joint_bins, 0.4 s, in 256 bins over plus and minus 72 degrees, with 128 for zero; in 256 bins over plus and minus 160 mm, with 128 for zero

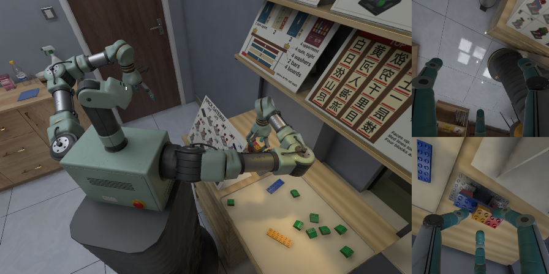R joints 51 70 -49 106 -139 116 134, 430 -436 127, 3 3 -100, 79 61 4, 49, tips 0 -32 147, 29 16 146, -29 16 146. L joints 112 37 -93 99 -112 120 -68, 483 180 336, 0 0 -100, 0 -100 0, 142, tips 0 82 147, 71 -41 147, -71 -41 147. Torso joints 368. Base. Camera -359 -390 944, 69 20 -70, 20 -98 -8

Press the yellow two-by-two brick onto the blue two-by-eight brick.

132 125 124 126 123 134 126 70 128 134 129 124 126 128 132 126 128 128 128 128 128 128 128 128 255 128 128 128 128 128 128 128 128 128 128 128 128 128
